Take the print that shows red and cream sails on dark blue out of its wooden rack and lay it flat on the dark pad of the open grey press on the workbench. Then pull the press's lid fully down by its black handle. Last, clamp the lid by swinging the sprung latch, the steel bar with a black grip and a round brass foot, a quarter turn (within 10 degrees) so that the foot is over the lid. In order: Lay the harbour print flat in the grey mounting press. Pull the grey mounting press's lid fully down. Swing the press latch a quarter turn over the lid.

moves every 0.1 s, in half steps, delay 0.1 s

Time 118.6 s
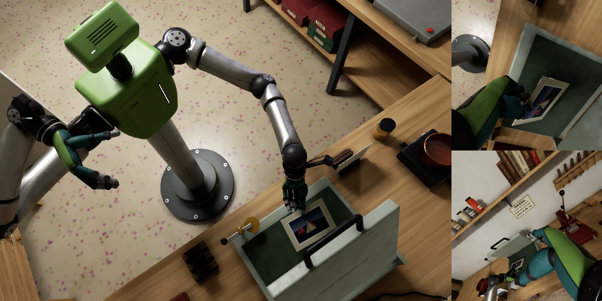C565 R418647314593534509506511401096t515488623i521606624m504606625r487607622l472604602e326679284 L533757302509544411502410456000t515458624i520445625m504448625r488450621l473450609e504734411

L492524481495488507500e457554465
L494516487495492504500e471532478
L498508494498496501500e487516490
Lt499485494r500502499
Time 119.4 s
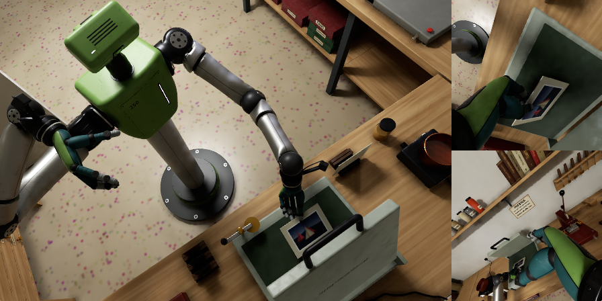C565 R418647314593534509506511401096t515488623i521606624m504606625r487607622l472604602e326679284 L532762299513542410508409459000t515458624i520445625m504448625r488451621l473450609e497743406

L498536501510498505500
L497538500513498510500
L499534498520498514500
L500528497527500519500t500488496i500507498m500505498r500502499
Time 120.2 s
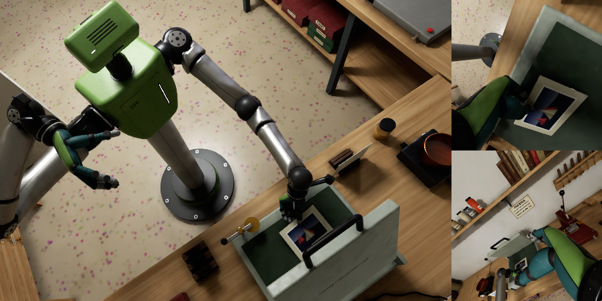C565 R418647314593534509506511401096t515488623i521606624m504606625r487607622l472604602e326679284 L532773299506564423522424439001t515461625i521445626m503446627r487449621l473450609e493733393

Lt500498499m500502499r500501500l500499500
L501498502t500502499i500497500m500499499r500497500l500496500
Lt500508498i500491500m500492498r500491500l500488500
L500498500t500509499i500491500m500491498r500490500l500489500
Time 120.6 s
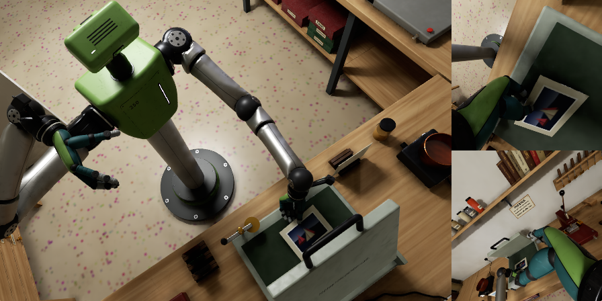C565 R418647314593534509506511401096t515488623i521606624m504606625r487607622l472604602e326679284 L531773299506564424522424438007t515463624i521441625m504443626r488446621l473445609e493732393

Lt500506500i500496500m500494499r500491500l500492500
Lm500499500l500495500
Li500502500
Lt500499500
hold
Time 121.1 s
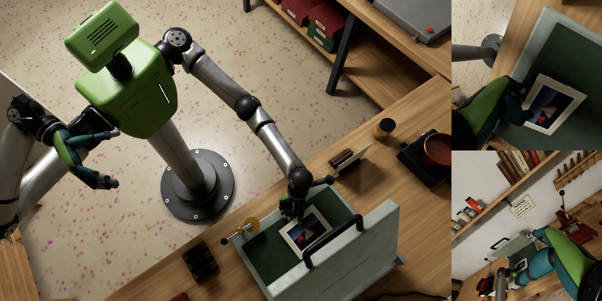C565 R418647314593534509506511401096t515488623i521606624m504606625r487607622l472604602e326679284 L531773299506564424522424438017t515469624i521438625m504437625r488437621l473435609e493732393

hold
R512502498497500503500m500499500r500499500 L495500507501504502500t500501500i500499500l500499500
R526506494494500505500t500502501i500498501m500497500r500498500l500498501 L492498515504508502500t500502500i500498500m500498500r500498501l500498500
R549512487489500509500t500505502i500497501m500499500r500498500 L487496524507512505500
R568516481483500514500t500502501i500498501m500498500r500498500l500499500 L483494533508514506500t500503500i500497500m500497500r500497500l500497500
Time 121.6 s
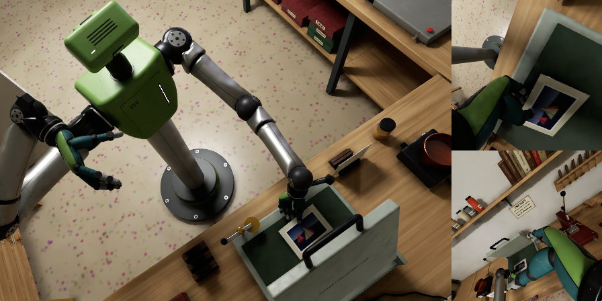C565 R421648313593536508506509401096t515488623i521605624m504605625r487605622l472604603e328678283 L530773301504565424520425437018t515470624i521437625m504437625r488436621l473434609e493733394

R587522479477500517500t500504501i500497501r500497500l500498501 L489486543507514505500
R597524478476500518500t500512502i500492502m500495500r500495500l500497502 L499474551504514502500t500503500i500497500m500497500r500497500l500497500
R598524477474500519500t500504500i500497500l500499501e573478496 L510460558500512500500t500503500i500497500m500497500r500497500l500497500
R599524474473500521500t500502499i500498499m500495500r500495500l500498501e572478499 L518450564497512500500t500503500r500497500e535504557
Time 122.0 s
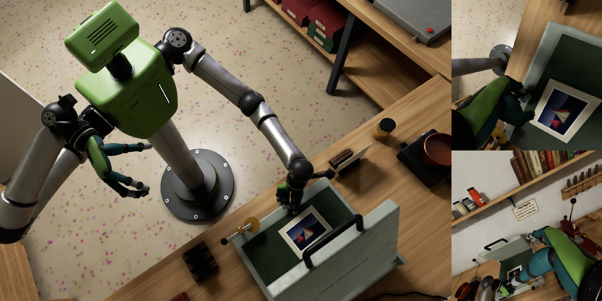C565 R438652308588548502506494400091t515495625i521600626m504602625r488601622l472601604e342674281 L528770310494569428516429431024t515473624i521434625m504434625r487433621l473431609e497736400

R600524475473500521500t500498499i500499499m500496500l500497501e575480502 L527444569494510500500t500504500i500496500m500496500r500496500l500496500e536498561
R600526475473500521500i500497500m500495500r500495500 L533440572493510498500e533494561
R600526475473500521500i500496500m500495500l500498501 L537440574493510498500t500504500i500496500m500496500r500496500l500496500
R600524475473500521500t500500499i500496500m500495500r500495500l501495503 L540442571492510499500
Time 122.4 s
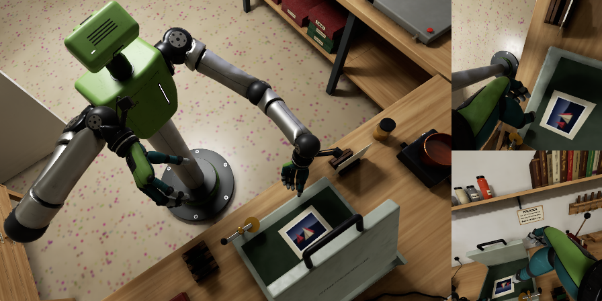C565 R460659302579561491509475403083t515498625i521596626m504596625r488596622l472598605e359670282 L533757325489566426509426433032t515477624i521429625m504429625r487429622l472427609e504736413

R601524474473500521500t500503500i500496500m500496500 L547444570492512499500t500505500i500496500m500496500r500496500l500496500
R603526476473500521500t500505500i500496500m500495500r500495500l500494502 L552448571492512497500t500503500r500498500e533462564
R600526475473500521500i500496500l500497501 L556450568492512497500t500505500i500496500m500496500r500496500l500496500e537448574
R601526477473500521500t500504500i500496500m500495500r500495500l500497501 L561454569490512498500t500503500e529446568
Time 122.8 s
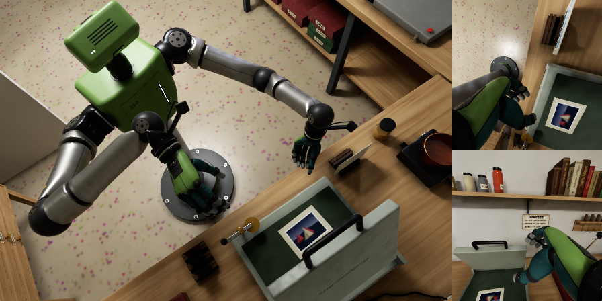C565 R484665296566571477516456411074t515501625i521590626m504589625r488590622l473589609e380666287 L544744342483561423502422438042t515481624i521425625m504425625r487425622l472422609e512728430

R600526475472500519500t500504500i500496500 L564458566490512498500t501504500i500496500m500496500r500496500l500496500e520456551
R601526474472500519500t500504500i500496500m500495500r500495500l499498499 L567458564490512498500m500498500l500498500e514458541
R600526475473500521500t500504500i500496500r500497500l499499499 L561462559490510498500t500503500i500496500m500497500r500497500l500497500e510462531
R600526475474500519500t500504500i500496500m500495500r500495500l499499499 L553468550493508498500i500498500
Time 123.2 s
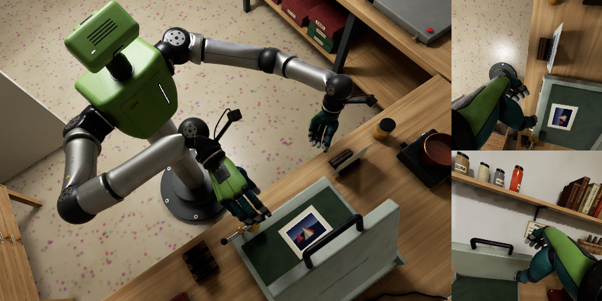C565 R506671290555575462524442422064t515505625i521585626m504584625r488584622l473585610e398666295 L558734356477556420495417444050t515486624i521421625m504421625r487420622l472418610e516719439

R600526475474500519500t500504500i500496500l500498500 L537478534496506498500t500502500i500498500m500498500r500498500l500498500
R598526477474500519500t500504500i500495500m500496500r500496500l500495500 L521488519496504498500
R590522479476500515500t500504500 L508494509r500499500
R580520479479498513500t500504500i500497500m500497500r500498500 L503498503
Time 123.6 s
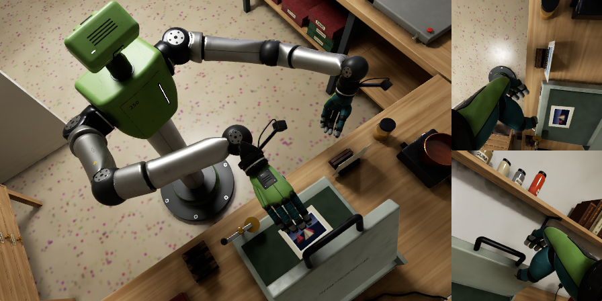C565 R527677284543574448534433434054t515510625i521579626m504579625r488580622l472581609e416670308 L565730363474553419492415447054t515488624i521418625m504419625r487418622l472416610e517716441

R557514483485500510500t500505500
R535508491491500505500t500504500m500499500
R516502497t500505500i500497500m500498500
Rt500502500i500500499m500501500
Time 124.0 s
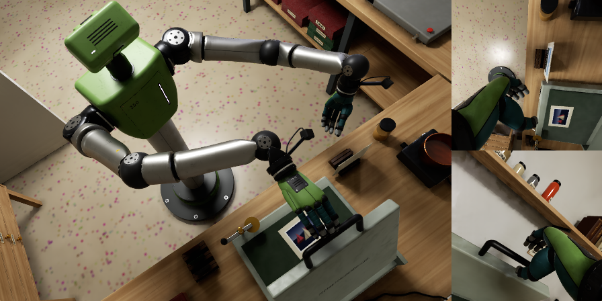C565 R537680281538571441539430440048t515515625i521577626m504577625r488578622l472580609e424673315 L565730363474553419492415447054t515488624i521418625m504419625r487418622l472416610e517716441

Ri500501500m500501500
Rm500501500
Ri500500501m500499500r500499500l500499500
R502502499i500499500m500499500
R503506495t500502500i500497500m500497500r500497500l500497500
R508512491t500505499i500497499m500499499
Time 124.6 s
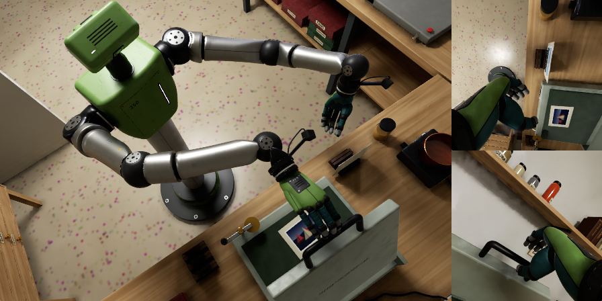C565 R538680281539571441538429441045t515517625i521577626m504577625r488578622l472579609e424674315 L565730363475553419492415447054t515488624i521418625m504419625r487418622l472416610e517716441

R510516487t500502500i500497500m500498500l500498500
R511520485t500501500r500497500l500497500
R513524481t500506499i500497499m500498500r500495500l500495500
R514526480t500504500i500496500m500496500
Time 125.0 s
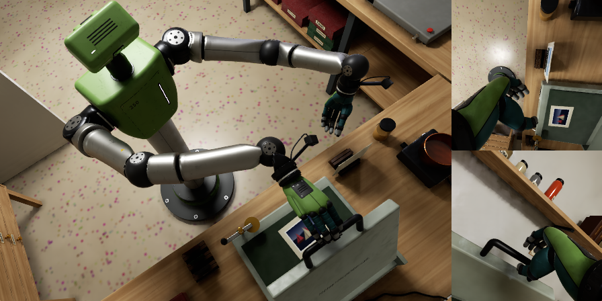C565 R540683278539571441538429440040t515520624i521574626m504575625r488575622l472576609e426676316 L565730363475553419492415447054t515488624i521418625m504419625r487418622l472416610e517716441

R513524481t500502500i500498500m500499500r500495500l500496500
R510518484t500506499i500496500m500498500r500496500l500496500
R507512489t500503500m500496500r500496500l500495500
R505506496t500503500i500496500r500495500l501495500
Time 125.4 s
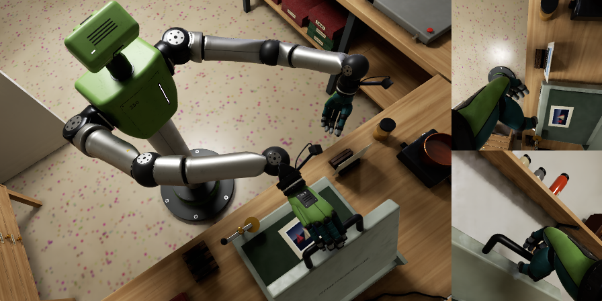C565 R543689274539571441538429440029t515526624i521569625m504572625r488568622l472570609e429681318 L565730363475553419492415447054t515488624i521418625m504419625r487418622l472416610e517716441

Rt500501501i500496500m500495500r500495500l501495500
Rt500503500i500496500m500495500r500495500l500495500
Rt500503500i500496500m500495500r500495500l500495500
Rt500504500i500496500m500495500r500495500l500495500
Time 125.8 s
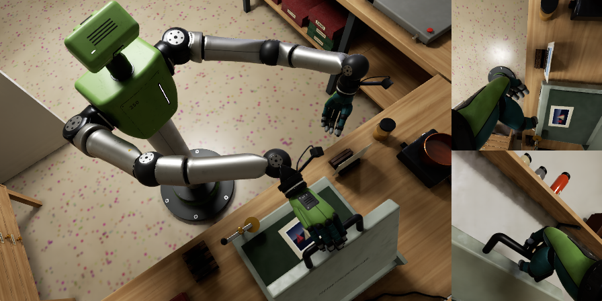C565 R543689274539571441538429440021t515529624i521564625m504565625r488562622l472563609e429681318 L565730363475553419492415447054t515488624i521418625m504419625r487418622l472416610e517716441

R498502501i500496500m500495500r500495500l500495500
R494506508t499504500i500496500m500495500r500495500l500499500
R487516519t499504500i500496500m500495500r500499500l501500500
R477530538497500500500t500504500i500496500m500495500l500499499e478502468
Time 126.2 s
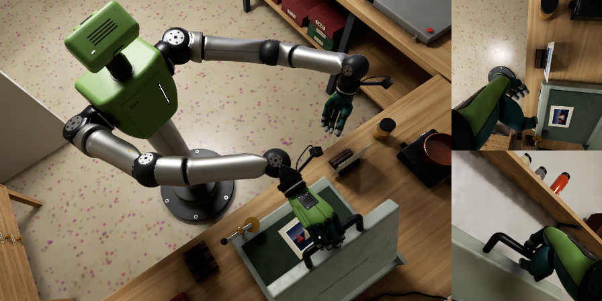C565 R542690275539571441538429441011t515533624i521559625m504559625r487559623l472562610e427680316 L565730363474553419492415447054t515488624i521418625m504419625r487418622l472416610e517716441

R466544555496500498500t500504500i501500500m500495500e475504461
R458558568497500497500t500504500i500501500m499500500
R456568572497500497500t500504500l500499500
R455578570497502497500t500504500m500501499e490506485
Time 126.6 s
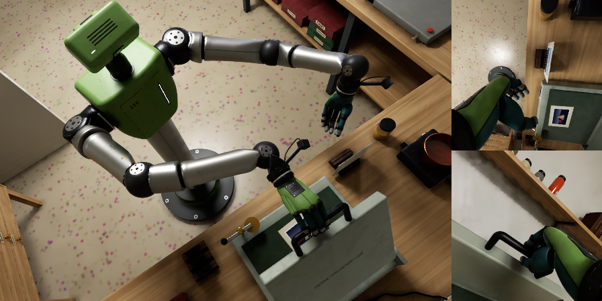C565 R535699286540568439538427443005t515538624i521560626m504556626r488559623l472563609e422681308 L565730363474553419492415447054t515488624i521418625m504419625r487418622l472416610e517716441

R458584568497502497500t500504500
R461588562497500497500t500502499i500498499m501498499r500497499e504510502
R464592557499500498500t501508497i500494498m500497499e511508509
R466596553499500498500t502513494i500492497m500496498r500496498
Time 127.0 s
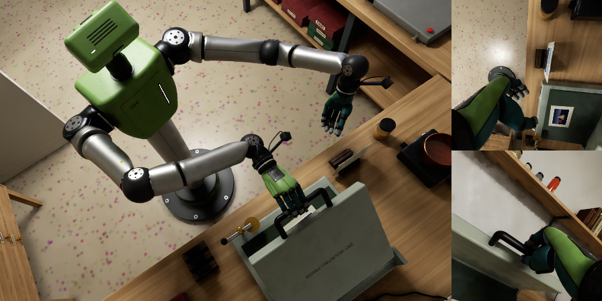C565 R526716300542565436536424446001t515541624i521559625m504556625r487558622l472564610e422682308 L565730363474553419492415447054t515488624i521418625m504419625r487418622l472416610e517716441

R469598547497502497500t502514494i500492497m500496498
R474598540496502498500t501511495l500496499
R476600539496500498500t501509496i499494498m500499500e522566510
R480602532497500497500t501508497m500499500l501496499e521566516
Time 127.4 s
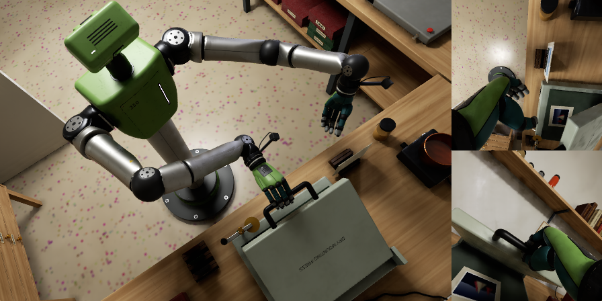C565 R520734309542563435534422447000t516546622i521556624m504553623r487556621l472565610e426689310 L565730363474553419492415447054t515488624i521418625m504419625r487418622l472416610e517716441

R484604527497500497500e526554528
R487604522495500497500t501510497e528550536
R490602516t501510496l501498500e525552539
R493588511497502497500e521548534
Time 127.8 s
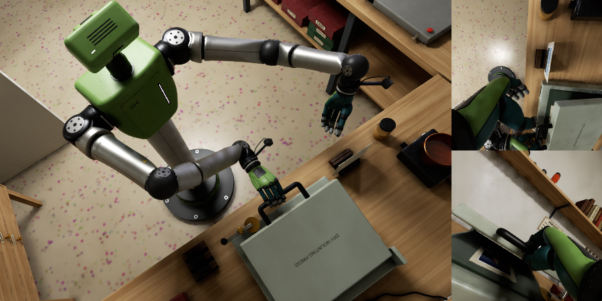C565 R517756314544560433533420450000t515546622i521556624m504553624r487555621l472564609e431702315 L565730363475553419492415447054t515488624i521418625m504419625r487418622l472416610e517716441

R497572505e516544531
R500554503499500498500l500497499e511534522
R498540501499500498500e506526516
R498532501e505522515
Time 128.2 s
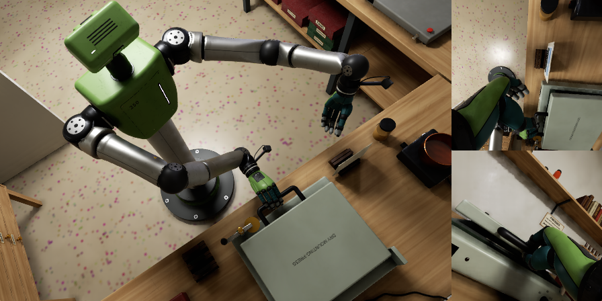C565 R516772316544558432532418451000t515547622i521556624m504553624r487555621l473564609e434711321 L565730363475553419492416447054t515488624i521418625m504419625r487418622l472416610e517716441

R500524500l500498500
R500514500500500500500
hold
hold
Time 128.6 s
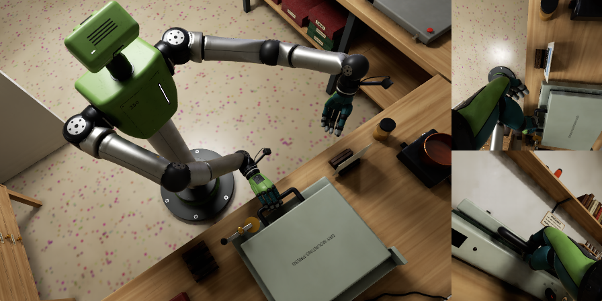C565 R516778316545557431531418452000t515547622i521556624m504553624r487555621l472564609e435715323 L565730363475553419492415447054t515488624i521418625m504419625r487418622l472416610e517716441

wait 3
R498498501t501504498i500497499m500499500l500499500
R498496501t500501500i500499500m500499500l500501500
R498494504t500499500i500501500m500501500r500501500
R498494504t500499500i500502500m500502500r500502500l500502500
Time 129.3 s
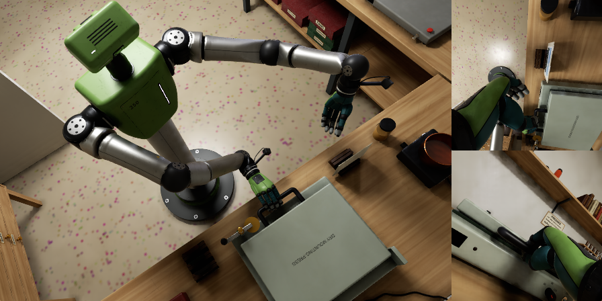C565 R516777316545557431531418452000t515546622i521557625m504553624r487555621l473565610e435714323 L565730363474553419492415447054t515488624i521418625m504419625r487418622l472416610e517716441

R498492504t500501500i500500499m500501500r500501500l500500499
R497492503t500501499i500501500m500501500r500501500l500501500
R498492501t500496499i500505500m500506500r500505500l500505500
R497490503t500488500i500509501m500510501r500510500l500507500
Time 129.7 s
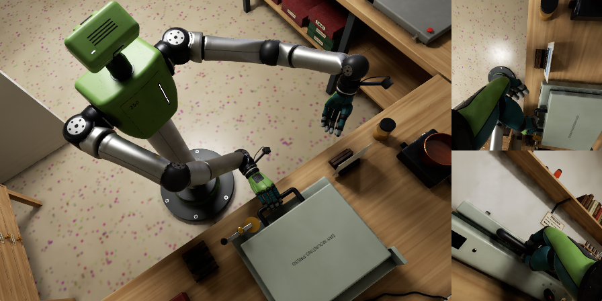C565 R516776316545557431531418452000t515542623i521558624m504555624r487557621l473566609e435713323 L565730363474553419492415447054t515488624i521418625m504419625r487418622l472416610e517716441

R493486511t500490500i500505501m500506501r500506501l500503500
R487480519t500485501i500508501m500508501r500508501l500505500e498490494
R478468524503500500500t500492501r500504501e493482482
R467454523509500498500t500493501i500507500m500508500r500506500l500505500e485470470
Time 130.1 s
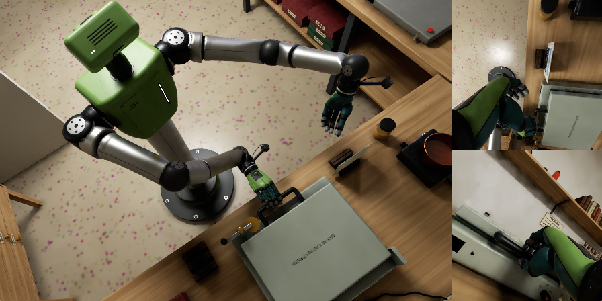C565 R513772319545558432531418452024t515527623i521568625m504565625r487567622l473573609e434710321 L565730363474553419492415447054t515488624i521418625m504419625r487418622l472416610e517716441

R458440515517498496500e474458451
R450428500526498491500t500496500i500503500m500505500r500505500l500502500e458442436
R446424486532496488500t500496500i500503500m500504500r500504500l500503500e448428429
R443426480535496489500i500501500r500503500l500501500
